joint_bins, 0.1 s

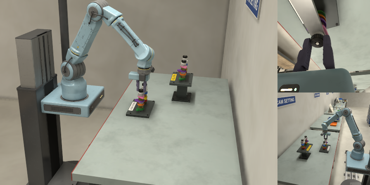R joints 24 25 9 109 -20 54 68, 502 -136 140, 0 0 -100, 100 -7 0, 24. Torso joints 511. Base. Camera 790 -1773 783, -17 91 -37, 98 20 2

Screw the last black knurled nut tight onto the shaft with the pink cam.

124 128 121 128 132 128 168 52 128 128 128 128
